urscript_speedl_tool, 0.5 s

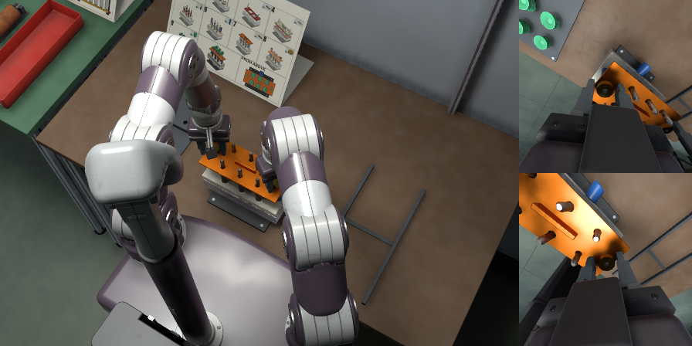R 2 1391 698, 0 100 0, 92 0 40, 40. L -158 1391 794, 0 100 0, 100 0 -6, 40. Base. Camera 1573, -3 89 46, 100 3 0

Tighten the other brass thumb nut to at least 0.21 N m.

speedl(in_tool([0.000, 0.000, 0.000, 0.01, 0.00, -2.02]), a=5) # right
rq_move(147) # right
speedl(in_tool([0.000, 0.000, 0.000, 0.00, 0.00, -2.04]), a=5) # left
rq_move(147) # left
set_base([0.000, 0.000, 0.000])
